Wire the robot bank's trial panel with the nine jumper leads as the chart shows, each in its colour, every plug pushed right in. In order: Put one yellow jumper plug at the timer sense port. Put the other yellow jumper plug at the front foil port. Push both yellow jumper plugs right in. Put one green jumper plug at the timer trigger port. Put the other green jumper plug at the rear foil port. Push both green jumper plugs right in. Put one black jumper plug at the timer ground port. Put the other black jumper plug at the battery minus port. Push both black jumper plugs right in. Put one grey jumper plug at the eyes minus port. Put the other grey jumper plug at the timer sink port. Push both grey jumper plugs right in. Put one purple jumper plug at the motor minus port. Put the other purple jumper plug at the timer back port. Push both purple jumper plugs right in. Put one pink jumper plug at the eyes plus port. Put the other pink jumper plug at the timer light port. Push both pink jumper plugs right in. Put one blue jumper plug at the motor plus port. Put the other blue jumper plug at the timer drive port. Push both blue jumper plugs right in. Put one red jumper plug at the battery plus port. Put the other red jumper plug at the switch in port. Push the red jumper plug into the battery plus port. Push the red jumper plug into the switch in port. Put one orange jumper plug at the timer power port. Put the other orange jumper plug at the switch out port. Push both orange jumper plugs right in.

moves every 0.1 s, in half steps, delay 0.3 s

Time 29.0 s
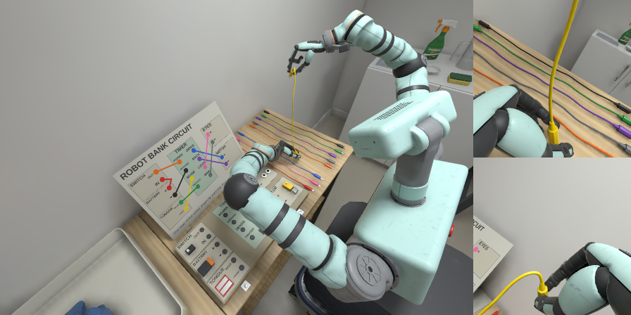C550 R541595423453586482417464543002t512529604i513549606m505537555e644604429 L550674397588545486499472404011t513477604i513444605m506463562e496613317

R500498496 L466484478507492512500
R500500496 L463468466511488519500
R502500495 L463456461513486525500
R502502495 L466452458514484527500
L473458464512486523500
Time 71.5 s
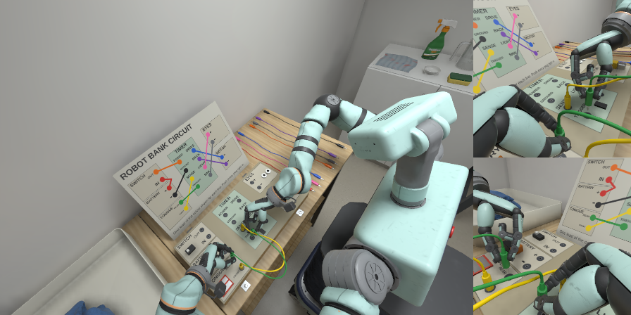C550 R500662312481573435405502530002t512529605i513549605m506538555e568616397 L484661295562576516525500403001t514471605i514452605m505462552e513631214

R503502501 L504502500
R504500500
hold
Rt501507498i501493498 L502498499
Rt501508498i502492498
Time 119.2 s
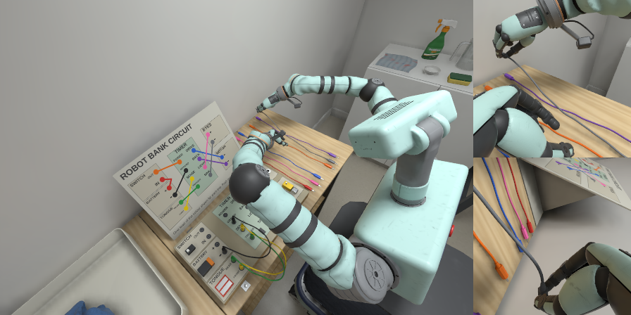C550 R516656453454578542419483444001t512530604i513550606m506537555e626631438 L537663405573568509521491403011t513477605i513444605m506463562e501598313

R519416494469522503500
R521418493470520502500m500500501
R521418493471520504500e502464490 Le500504504
R520418491469520505500
R522420490469520505500
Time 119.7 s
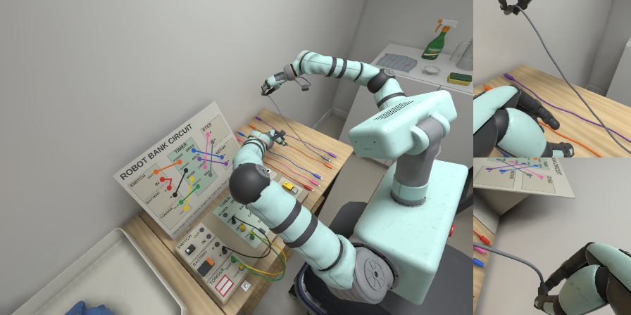C550 R522631452459588525410466471001t512530604i513550606m506537555e630619436 L537663405573568509521491403011t513477605i513444605m506463562e501598313

R525428487470520502500
R530434483470520502500
R533440477471522504500
R536444473471520504500
R539448470473518503500t501508498i502491497m500500499
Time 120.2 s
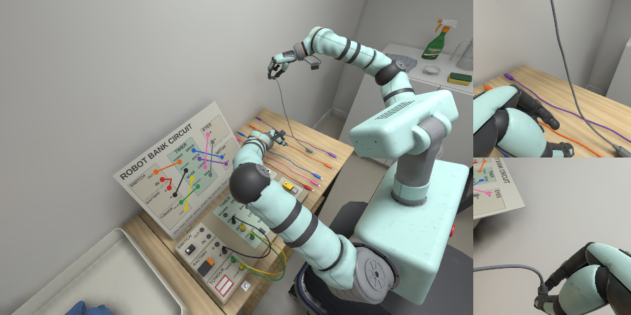C550 R529611449459591506409459501001t512530604i513550606m506537556e634610433 L537663406573568509521490403011t513477605i513444605m506463562e501598313

R540454467473518503500t501509497i502490496
R541464465475518502500t501508498i501491497m500501498
R544474461478514501500t501510497i501491497
R546478460481512502500t501511497i501490497
R542480462481512502500t502512496i502488496m500500499
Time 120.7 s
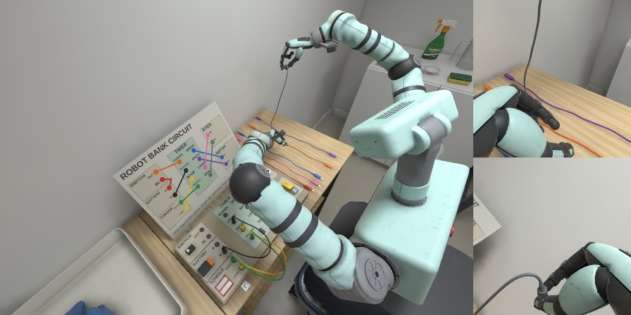C550 R538599442456589492413459526001t512529605i514549605m506537555e641606431 L537663405573568509521491403011t513477605i513444605m506463562e501598313

R532486469485510500500t502513496i502487495
R521490478491506500500
R510494487496502500500t502511496i502489496
Rt501508498i501493498
Rt501507498i501494498m500500501
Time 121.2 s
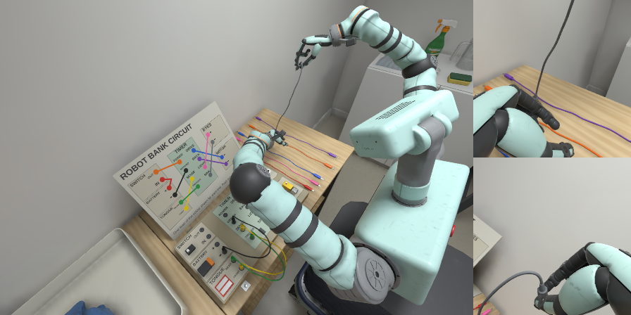C550 R549595432453586483417463543001t512530605i513549605m506538553e652605428 L537663405573568509521491403011t513477605i513444605m506463562e501598313

hold
Rt501507498m500499502
hold
hold
hold
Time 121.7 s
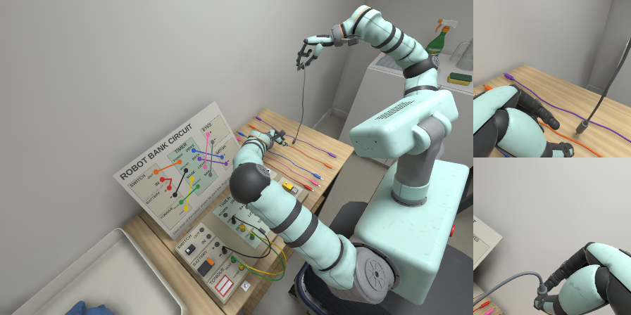C550 R550595432453586482417464543002t512529605i513549606m506538554e652605428 L537663406573568509521490403011t513477605i513444605m506463562e501598314

hold
hold
hold
hold
hold
